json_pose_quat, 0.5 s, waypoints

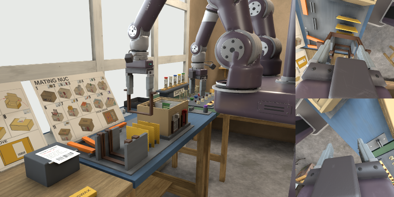R 370 -234 156, 0 0 -100, 90 -43 0, 70. L 415 189 218, 0 1 -100, -100 -8 0, 78. Base. Camera -121 855 379, 58 -78 -21, -80 -60 -1
{"right": {"position": [0.370, -0.234, 0.156], "rotation": [0.001, -0.846, -0.533, 0.002], "gripper": 0.070}, "left": {"position": [0.415, 0.189, 0.218], "rotation": [0.003, -0.735, 0.678, 0.004], "gripper": 0.078}, "base": [0.000, 0.000, 0.000]}

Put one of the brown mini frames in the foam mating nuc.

{"left": {"position": [0.435, 0.068, 0.239], "rotation": [-0.002, -0.732, 0.681, -0.003], "gripper": 0.086}, "base": [0.000, 0.000, -0.001]}
